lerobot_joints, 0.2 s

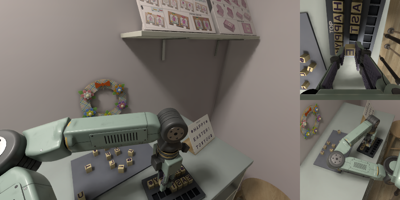R joints -24 109 71 133 67 92 -19, 457 -240 91, 7 0 -100, -100 6 -7, 23. Torso joints 619. Base. Camera 235 -48 532, 78 -47 -41, -52 -85 0
{"j1.pos": -23.9, "j2.pos": 109.0, "j3.pos": 70.5, "j4.pos": 132.5, "j5.pos": 66.7, "j6.pos": 92.1, "j7.pos": -18.8, "grip.pos": 19, "t1.pos": 618.9, "forward.pos": 0.0, "left.pos": 0.0, "turn_left.pos": 0.0}

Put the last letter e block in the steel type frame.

{"j1.pos": -20.4, "j2.pos": 108.9, "j3.pos": 72.7, "j4.pos": 132.9, "j5.pos": 68.7, "j6.pos": 90.5, "j7.pos": -18.5, "grip.pos": 0, "t1.pos": 618.9, "forward.pos": 0.0, "left.pos": 0.0, "turn_left.pos": 0.0}
